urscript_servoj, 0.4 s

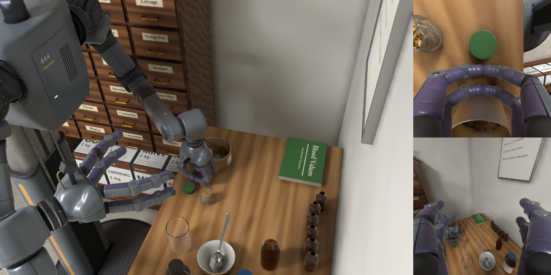R joints 0 22 36 117 -74 87 -144, 510 -285 511, 50 86 -7, 87 -50 5, 151, tips 22 -87 176, 22 87 176, -22 87 176, -22 -87 176. L joints 2 27 -40 116 22 -99 31, 458 124 3, 0 0 -100, -97 26 0, 0, tips 22 8 156, 22 -6 156, -22 -7 156, -22 7 156. Torso joints 856. Camera 848 -765 1094, -27 68 -68, 95 31 -6
servoj([0.0039, 0.3902, 0.6319, 2.0410, -1.2955, 1.5267, -2.5131]) # right
rq_move(0) # right
set_thumb([0.022, -0.087, 0.176]) # right
set_index([0.022, 0.087, 0.176]) # right
set_middle([-0.022, 0.087, 0.176]) # right
set_ring([-0.022, -0.087, 0.176]) # right
servoj([0.0390, 0.4677, -0.7014, 2.0200, 0.3811, -1.7248, 0.5478]) # left
rq_move(255) # left
set_thumb([0.022, 0.008, 0.156]) # left
set_index([0.022, -0.006, 0.156]) # left
set_middle([-0.022, -0.007, 0.156]) # left
set_ring([-0.022, 0.007, 0.156]) # left
set_torso([0.856])

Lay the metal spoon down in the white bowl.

servoj([0.0502, 0.4654, -0.6868, 2.0682, 0.3961, -1.7830, 0.5554]) # left
set_thumb([0.022, 0.005, 0.154]) # left
set_index([0.022, -0.001, 0.153]) # left
set_middle([-0.022, -0.002, 0.154]) # left
set_ring([-0.022, 0.002, 0.154]) # left
